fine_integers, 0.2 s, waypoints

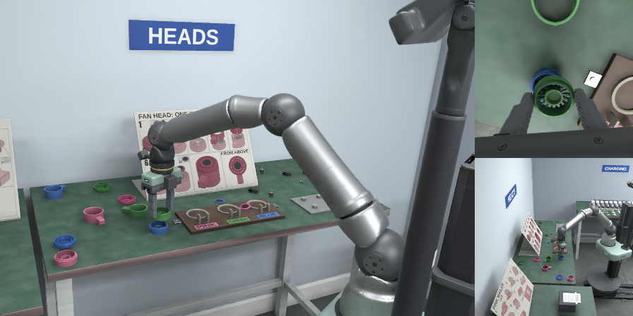R 649 84 63, 0 0 -100, -1 -100 0, 53. Base. Camera -229 933 644, 56 -76 -32, -79 -61 6
64884,8371,6292,31405,-168,0,5275,0,0,0

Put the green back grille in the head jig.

63148,3239,7027,31392,-240,-23,4684,-14,5,-1
